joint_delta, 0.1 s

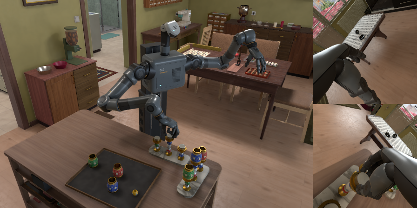R joints 4 58 -10 134 65 -71 -4, 468 -203 163, 0 0 -100, 66 75 0, 30, tips 17 22 124, 25 69 124, 6 68 125, -14 42 56. L joints 0 76 47 120 85 -104 20, 422 462 449, 0 0 -100, -100 0 0, 96, tips 17 13 122, 29 -106 123, 6 -107 125, -18 -107 121. Torso joints 679. Camera 1442 -857 1020, -76 43 -49, 49 87 2

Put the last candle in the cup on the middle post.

R499500500498501501498485t500508499i500496500m500497499r500500500
